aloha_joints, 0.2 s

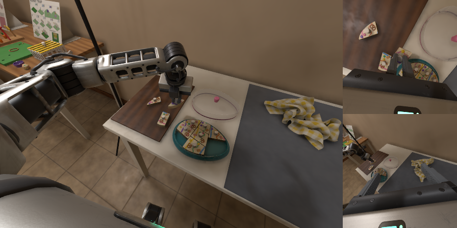R joints -15 60 72 119 -70 90 -15, 325 -406 385, 75 49 -44, 54 -84 0, 110. L joints 73 31 -78 96 -118 89 67, 504 119 101, 24 2 -97, 9 -100 0, 14. Torso joints 406. Base. Head 17 49. Camera 114 23 476, 62 19 -76, 29 -96 0
[1.267, 0.549, -1.353, 1.680, -2.051, 1.555, 1.175, 0.12, -0.255, 1.043, 1.263, 2.085, -1.217, 1.575, -0.267, 1.00, 0.406, 0.000, 0.000, 0.000, 0.294, 0.860]

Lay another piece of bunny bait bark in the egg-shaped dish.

[1.263, 0.581, -1.360, 1.741, -2.032, 1.523, 1.044, 0.08, -0.255, 1.043, 1.264, 2.085, -1.217, 1.575, -0.267, 1.00, 0.406, 0.000, 0.000, 0.000, 0.293, 0.860]
